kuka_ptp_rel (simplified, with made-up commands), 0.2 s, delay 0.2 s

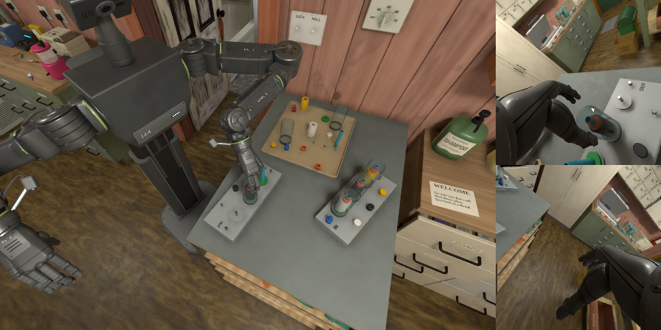R joints 109 113 -82 140 -92 79 -152, 323 -383 1174, 0 0 -100, 100 0 0, 81, tips 13 -10 103, 18 89 104, 3 90 105, -11 90 102, -24 88 86. L joints 88 45 -100 135 43 -72 78, 425 73 1030, 2 0 -100, -94 35 -2, 68, tips 13 1 104, 20 -80 105, 6 -79 105, -8 -34 55, -18 -33 50. Torso joints 801. Base. Camera 697 -198 1651, -41 41 -81, 75 67 -4

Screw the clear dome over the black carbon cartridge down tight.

L: PTP_REL {A1 -2.00, A2 -0.22, A3 -0.82, A4 -0.87, A5 -2.61, A6 0.74, A7 0.31}
L: GRIP(68.7)
